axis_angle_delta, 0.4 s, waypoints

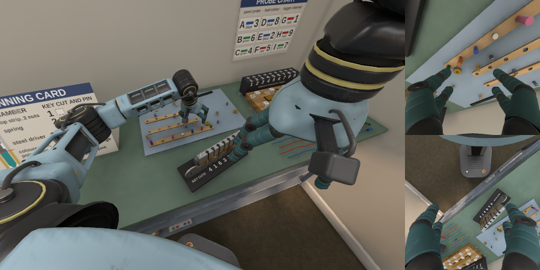R 282 -43 365, 0 0 -100, 0 100 0, 112, tips 19 -66 131, 19 66 131, -19 66 131, -19 -66 131. L 580 232 106, 34 3 -94, -8 100 0, 72, tips 19 43 131, 19 -45 131, -19 -45 131, -19 45 131. Base. Head 20 50. Camera 126 27 573, 60 22 -77, 34 -94 0

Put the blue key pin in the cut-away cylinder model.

right position: 0.0 0.0 0.0; rotation: 0.67 -0.74 0.05 0.1
left position: -0.1 0.1 -1.6; rotation: 0.00 0.02 1.00 5.4; gripper: 3.8; thumb: 0.0 -1.9 0.0; index: 0.0 1.8 0.0; middle: 0.0 1.8 0.0; ring: 0.0 -1.8 0.0
base: 0.0 0.0 0.0
